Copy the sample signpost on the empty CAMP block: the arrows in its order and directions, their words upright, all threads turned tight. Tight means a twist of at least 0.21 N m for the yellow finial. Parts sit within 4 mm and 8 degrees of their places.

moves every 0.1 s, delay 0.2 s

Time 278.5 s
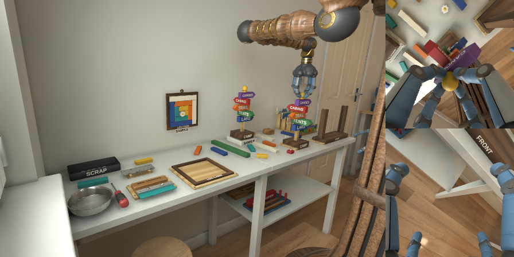C515 R779621583467577554587501550195t500390679i609500679m500609679r391500679e722573479 L669539591500600500583500556027t500524678i523500679m501477679r476500679e573457551

L499500499500454500500t500502500m499498500r498500500
L500499499500454500500t500505500i506499500m499494500r495500500e503496501
L500499498500454500500t500504500
L499498498500454500500
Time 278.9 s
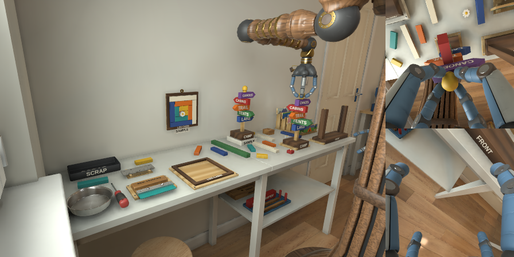C515 R780621583467577554587501550195t500390679i609500679m500609679r391500679e722573479 L669539592500600500526500597033t500527679i526501679m500474679r474499679e573456552

L499499498501454500500t500501500e500499500
L499500498501454500500
L500499498500455500500e503496501
L500499499500455500500
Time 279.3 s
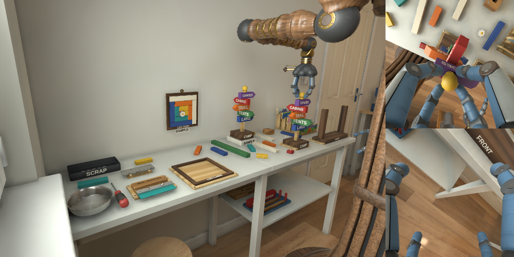C515 R780621583467577554587501550195t500390679i609500679m500609679r391500679e722573479 L669539591500600500465500594041t500530679i530500679m500469679r470499679e573456551

L500499499500454500500e500497500
L499499499500454500500
L499499499500454500500e500499500
L499500498500454500500
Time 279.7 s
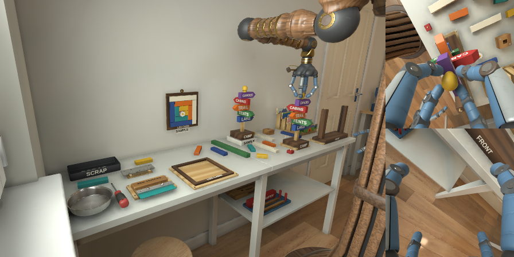C515 R780621583467577554587501550195t500390679i609500679m500609679r391500679e723573479 L669539591500600500413500550041t500530679i531500679m500469679r470499679e574454551

L499499498500453500500e501496500
L499499498500452500500
L500499498500452500500e500498500
L500499498500452500500
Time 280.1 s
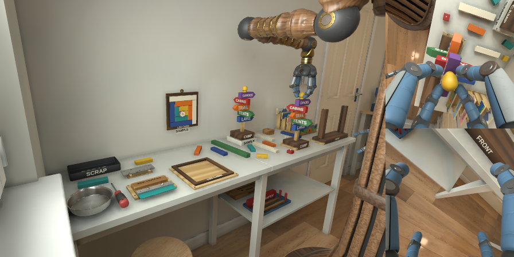C515 R779621583467577554587501550195t500390679i609500679m500609679r391500679e722573479 L669539591500600500404500472041t500530679i531500679m500469679r470499679e574453552

L499499499501452500500e501496500
L499500499501452500500
L500499498500452500500e501496500
L500499498500452499500
